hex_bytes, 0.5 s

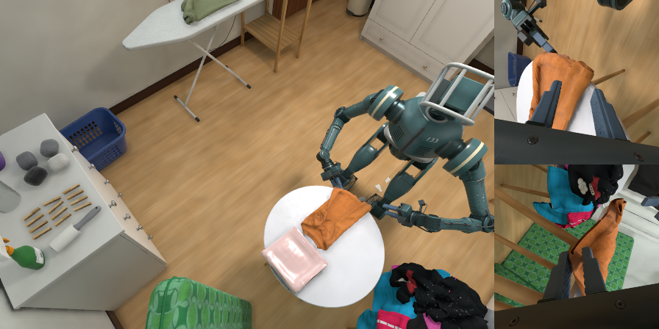R 544 1452 625, 37 21 -90, 61 -79 7, 15. L 723 1338 467, -53 67 52, 47 74 -47, 38. Base. Camera 2134, 2 88 47, 100 -2 0

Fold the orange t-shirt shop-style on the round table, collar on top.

7FF8137EC82F813807FF3800800800800800800A6F800800800
